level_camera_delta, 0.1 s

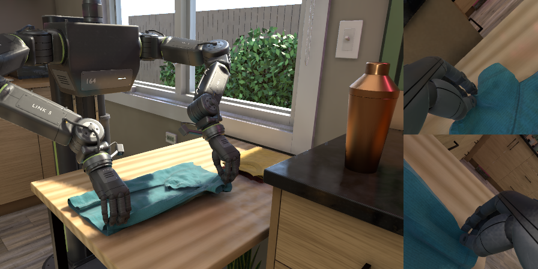R -176 386 633, 6 100 -7, 69 -9 -72, 0, tips 14 36 103, 18 49 106, 3 47 105, -11 42 103, -23 44 92. L 64 362 797, -1 100 1, -69 -1 72, 0, tips 10 -43 100, 18 -49 106, 1 -48 105, -11 -41 103, -24 -42 91. Base. Camera 421, 1 28 96, 100 -2 0

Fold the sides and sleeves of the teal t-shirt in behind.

R501500498501500500500t501512495i499490496m500496498r500500500l500500500 L501499500500500500500t507475484i498523489m503511494r500500500l500500500 B500500500
